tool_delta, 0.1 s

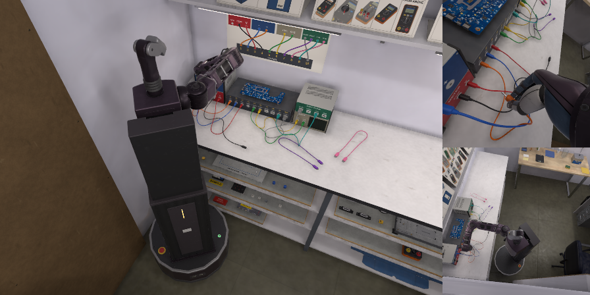R -102 1178 1420, -24 92 32, 73 39 -56, 6, tips 14 29 104, 16 49 106, 2 47 106, -11 42 102, -23 42 92. Base. Camera 2125, -2 76 65, 100 3 0

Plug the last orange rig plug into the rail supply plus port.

R517492515506493484494t502526489i501483493m501492496r500499499l500500500
